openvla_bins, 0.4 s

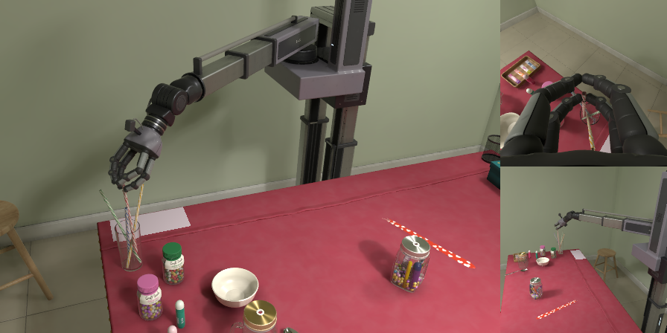R -315 39 1117, -44 86 -25, -86 -32 40, 0, tips 18 -8 146, 18 5 146, -18 10 148, -18 -9 147. Camera 1648, 3 -86 -50

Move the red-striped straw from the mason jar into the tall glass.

127 154 143 129 128 128 0 128 128 128 128 128 128 128 128 128 128 128 128
